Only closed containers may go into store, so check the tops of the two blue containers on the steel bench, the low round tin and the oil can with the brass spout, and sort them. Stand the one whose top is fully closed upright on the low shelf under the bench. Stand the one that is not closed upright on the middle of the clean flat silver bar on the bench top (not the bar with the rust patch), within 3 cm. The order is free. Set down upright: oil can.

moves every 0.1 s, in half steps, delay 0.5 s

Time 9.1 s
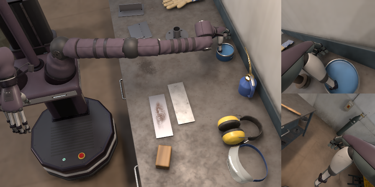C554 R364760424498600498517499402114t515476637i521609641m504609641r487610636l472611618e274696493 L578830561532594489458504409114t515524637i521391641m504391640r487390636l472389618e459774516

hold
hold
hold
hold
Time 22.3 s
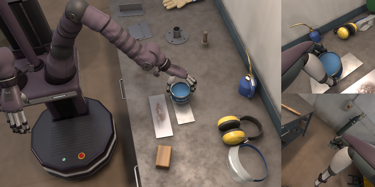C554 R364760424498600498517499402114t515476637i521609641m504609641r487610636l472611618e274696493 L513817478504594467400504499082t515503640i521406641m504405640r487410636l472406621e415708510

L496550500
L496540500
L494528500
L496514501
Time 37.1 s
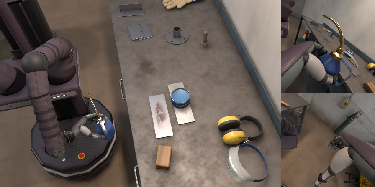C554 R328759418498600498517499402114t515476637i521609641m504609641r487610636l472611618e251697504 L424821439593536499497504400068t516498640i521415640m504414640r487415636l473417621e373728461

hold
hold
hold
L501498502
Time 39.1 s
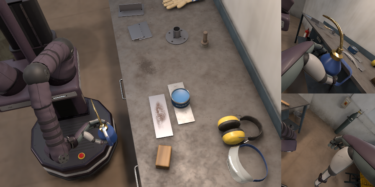C554 R328762418498600498517499402114t515476637i521609641m504609641r487610636l472611618e251699504 L424833439593536499497504400068t514497640i521415640m504414640r488415636l473417621e371738456

R500554504e500556500 L499554503e500556500
R499556503e502556499 L499554503e500556500
R501556502e502556499 L499554503e500556500
R501554502e501556497 L501552502e500556500
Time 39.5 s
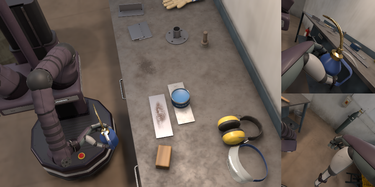C554 R328773417498600498517499402114t515476637i521609641m504609641r487610636l472611618e251710503 L424844439593536499497504400068t514497640i521415640m504414640r488415636l473417621e371750455

R501554502e501556497 L500552500e500556500
R499554503e500556500 L500554500e500556500
R499554503e500556500 L498552501e500556500
R499554503e500556500 L499554503e500556500
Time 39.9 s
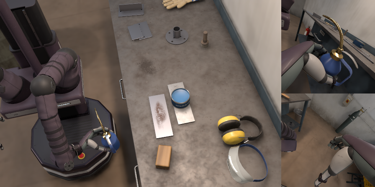C554 R328782418498600498517499402114t515476637i521609641m504609641r487610636l472611618e251717503 L424852439593536499497504400068t514497640i521414640m504414640r488415636l473417621e371757455

R501554502e502556499 L499552503t503467495m500509498r500506499e500554500
R501554502e502556499 L499552503e500554500
R501554502e501556497 L501554502e500556500
R501554502e500556500 L501554502e500556500
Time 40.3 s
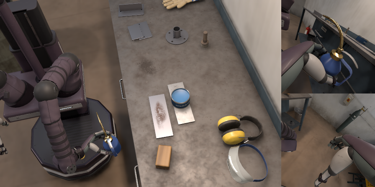C554 R328791418498600498517499402114t515476637i521609641m504609641r487610636l472611618e251726503 L424861439593536499497504400068t514497640i521414640m504414640r488415636l473417621e371766455

R499554503e500556500 L501552502e500556500
R499552503e500556500 L498550501e501554502
R499552503e500556500 L498550501e501554502
R501548502e500556500 L498548501e501552502
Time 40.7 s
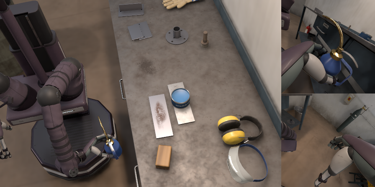C554 R328801418498600498517499402114t515476637i521609641m504609641r487610636l472611618e251737503 L424871439593536499497504400068t516497640i520414640m504414640r487415636l473417621e371778455

R501542502e500556500 L501540502e500546506
R501530502 L501528502
hold
hold
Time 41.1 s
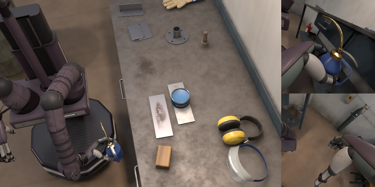C554 R328810418498600498517499402114t515476637i521609641m504609641r487610636l472611618e251746503 L424880439593536499497504400068t516497640i520414640m504414640r487415636l473417621e371787455

L499502503t501467495i500521497
hold
hold
R499500503
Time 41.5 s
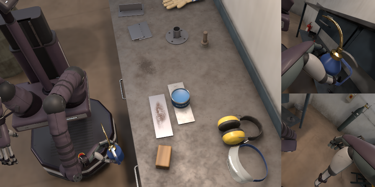C554 R328815418498600498517499402114t515476637i521609641m504609641r487610636l472611618e251753504 L424886439593536499497505400068t516497640i520414640m504414640r487415636l473417621e371792456

L500498500
L503508501
L508528505
L519556510
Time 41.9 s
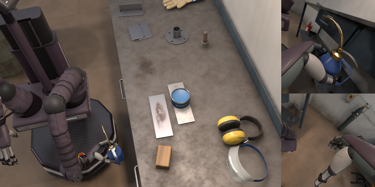C554 R328816418498600498517499402114t515476637i521609641m504609641r487610636l472611618e251753503 L424886439593536499497504400068t515497640i521414640m504414640r487415636l473417621e371793456

L527586515
L534610517
L538628522501502502500t500467495r501506500
L543638522
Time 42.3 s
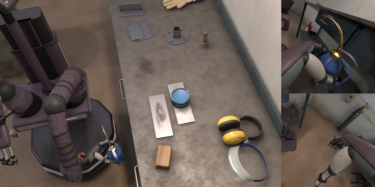C554 R328816418498600498517499402114t515476637i521609641m504609641r487610636l472611618e251753504 L424888439593536499497504400068t515497640i521414640m504414640r487415636l473417621e371794455

L544640524
L545640523e518626474
L547638527498502501500
L555634530
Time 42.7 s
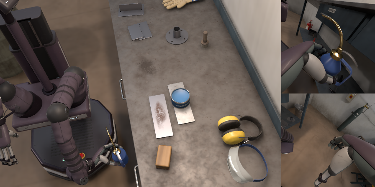C554 R328816418498600498517499402114t515476637i521609641m504609641r487610636l472611618e251753504 L429904442593536499497505400068t515497640i521414640m504414640r487415636l473417621e374806449

L567624534
L582612539501502502500
L595600547
L606586552501504502500
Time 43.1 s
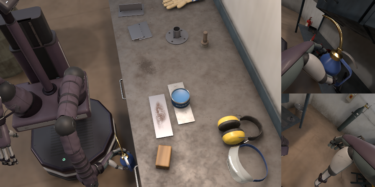C554 R328816418498600498517499402114t515476637i521609641m504609641r487610636l472611618e251753504 L437927445593536499497505400068t514497640i521415640m504413640r487415636l473417621e377827444

L615572554t503468496r501507499e559576520
L618558557
L624548560
L624542560
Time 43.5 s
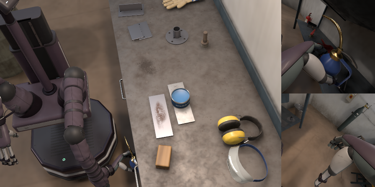C554 R328816418498600498517499402114t515476637i521609641m504609641r487610636l472611618e251753504 L449946451593536498496505400068t514497640i521415640m504413640r487415636l473417621e384845445

L616544556
L600550547500502500500
L572562537
L546566525
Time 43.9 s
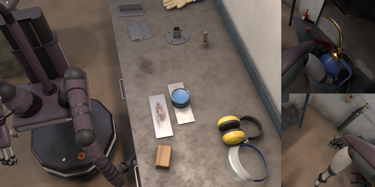C554 R328816418498600498517499402114t515476637i521609641m504609641r487610636l472611618e251754504 L468958460593537497495505400068t515497640i521415640m504414640r487415636l473417621e394857449

L523560515
L509548507
L503534503
L501524502
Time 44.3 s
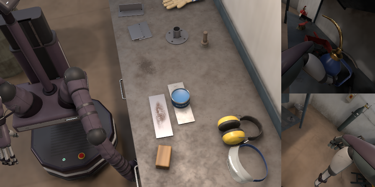C554 R328816418498600498517499402114t515476637i521609641m504609641r487610636l472611618e251754504 L484965467593537497494505400068t515497640i521415640m504414640r487415636l473417621e403864453

hold
hold
hold
hold
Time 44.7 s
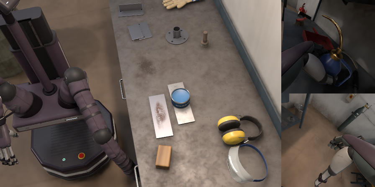C554 R328816418498600498517499402114t515476637i521609641m504609641r487610636l472611618e251754504 L489975470593537496494505400068t515497640i521415640m504414640r487415636l473417621e408875460

L499500503t500482499i499511499m500505500r500503500
Lt500498500i500501500m500501500r500501500
L499498503t500502500i500498500m500498500r500498500l500498500
L499496503t500503500i500496500m500496500r500496500l500495500
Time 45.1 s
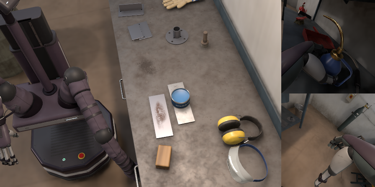C554 R328816418498600498517499402114t515476637i521609641m504609641r487610636l472611618e251754504 L489977470593537496494505400068t516497640i521415640m504414640r488415636l473417621e408879462

L498492501t500511500i500491500m500490500r500490500l500489500
L494490500t500524497i500479499m500480500r500481500l500479500
L479492502t500524496i500481500m500481500r500482499l500481499e482490486
L462492502t500514497r500486500l500488498
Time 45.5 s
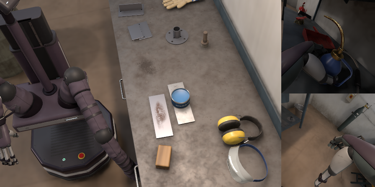C554 R328816418498600498517499402114t515476637i521609641m504609641r487610636l472611618e251754504 L489977470593537496494505400071t516499640i521414641m504414640r487415636l473417621e408879462

L436490501r500493500l500494497
L415488501t500499501
L399484500
L390480499
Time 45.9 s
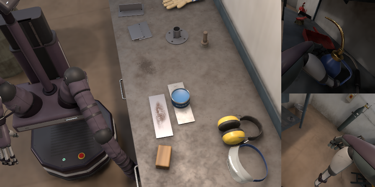C554 R328816418498600498517499402114t515476637i521609641m504609641r487610636l472611618e251754504 L489977470593537496494505400104t515517639i521398641m504398640r487400636l472398622e408878462

L385474495e433462464
L381470492
L385464491
L396464491
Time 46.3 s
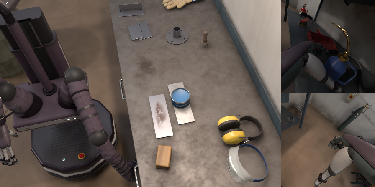C554 R328816418498600498517499402114t515476637i521609641m504609641r487610636l472611618e251754504 L478975470593537496494505400114t515525637i521391641m504390640r487390636l472389618e402875458

L415468492
L438478494
L462486495
hold
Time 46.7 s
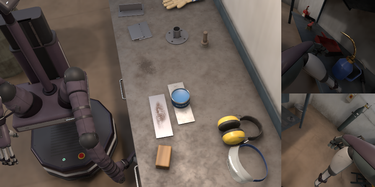C554 R328816418498600498517499402114t515476637i521609641m504609641r487610636l472611618e251754504 L457971469593537496494505400114t515525637i521391641m504390640r487390636l472389618e389867450

hold
hold
hold
hold
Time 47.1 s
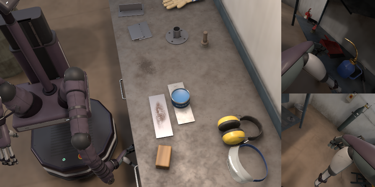C554 R328816418498600498517499402114t515476637i521609641m504609641r487610636l472611618e251754504 L446967468593537496494505400114t515525637i521391641m504390640r487390636l472389618e383863448

hold
hold
hold
hold
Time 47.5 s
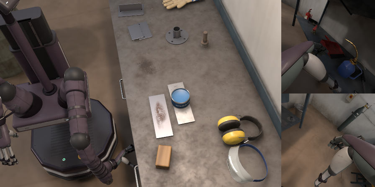C554 R328816418498600498517499402114t515476637i521609641m504609641r487610636l472611618e251754504 L445966468593537496494505400114t515525637i521391641m504390640r487390636l472389618e383862448

hold
hold
hold
hold
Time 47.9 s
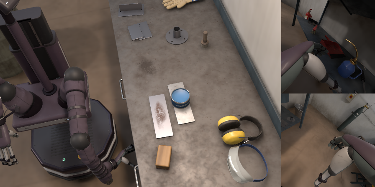C554 R328816418498600498517499402114t515476637i521609641m504609641r487610636l472611618e251754504 L445966468593537496494505400114t515525637i521391641m504390640r487390636l472389618e383862448

hold
hold
hold
hold
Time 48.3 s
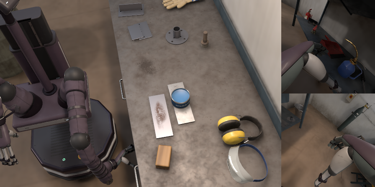C554 R328816418498600498517499402114t515476637i521609641m504609641r487610636l472611618e251754504 L445966468593537496494505400114t515525637i521391641m504390640r487390636l472389618e383862448

hold
hold
hold
hold
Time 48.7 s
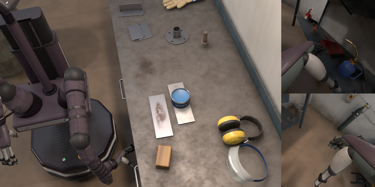C554 R328816418498600498517499402114t515476637i521609641m504609641r487610636l472611618e251754504 L445966468593537496494505400114t515525637i521391641m504390640r487390636l472389618e383862448

done
